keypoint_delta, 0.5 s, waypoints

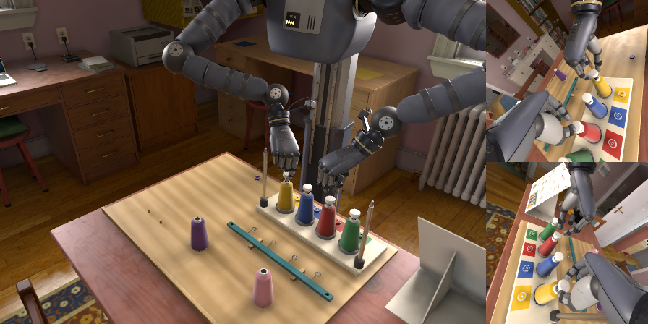R 127 585 899, -1 100 -1, 22 -1 -98, 11, tips 15 28 124, 15 63 125, 6 45 62, -10 43 56, -22 42 51. L 226 564 790, 0 100 0, 100 0 5, 0, tips 15 -36 124, 16 -58 125, 6 -43 75, -10 -41 66, -22 -39 60. Base. Camera 746, 0 52 85, 100 1 0

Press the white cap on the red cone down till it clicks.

R499506500497500509500500493t500494500i500506500m500500500r500500500l501499500 L500500499500501500500501500t500500500i499500500m500500500r500500500l501500500 B500500500
